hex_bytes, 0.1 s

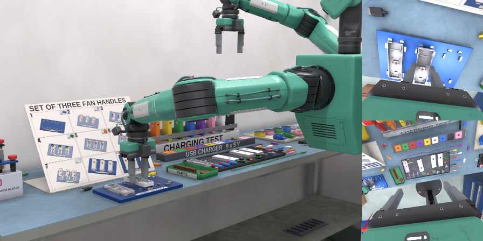R 188 20 1947, 0 100 0, 73 0 68, 110. L -135 416 1531, 0 100 0, 73 0 68, 37. Base. Camera 1255, 0 15 99, 100 0 0

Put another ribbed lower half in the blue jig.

8008008008008008000008038018258247FD800B2A800800800
